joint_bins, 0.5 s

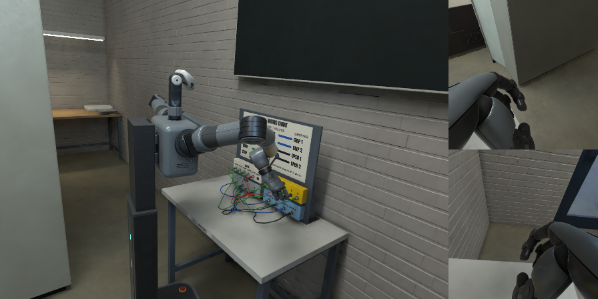R joints 108 92 -121 126 -119 81 -13, 465 -341 252, 46 5 -89, -14 -98 -12, 8, tips 17 29 108, 25 63 109, 6 44 75, -13 40 67. L joints 95 114 -122 119 -101 96 31, 283 493 225, 17 48 -86, 98 -4 18, 9, tips 18 -29 107, 25 -64 109, 6 -44 75, -13 -40 67. Torso joints 746. Base. Camera -329 -1276 807, 44 86 -27, 90 -44 6

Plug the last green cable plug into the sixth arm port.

done
